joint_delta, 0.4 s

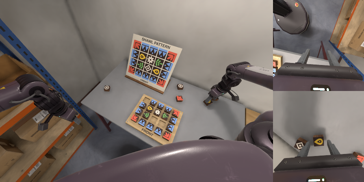R joints 72 77 -108 60 -56 13 71, 366 -638 852, 0 0 -100, -12 99 0, 60. L joints 88 55 -105 108 -75 -6 106, 434 242 944, 0 0 -100, 59 80 0, 60. Torso joints 817. Base. Camera 125 -22 1518, 56 -17 -81, -28 -96 0

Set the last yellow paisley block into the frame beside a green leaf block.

R458465496461539522511469 B500500500
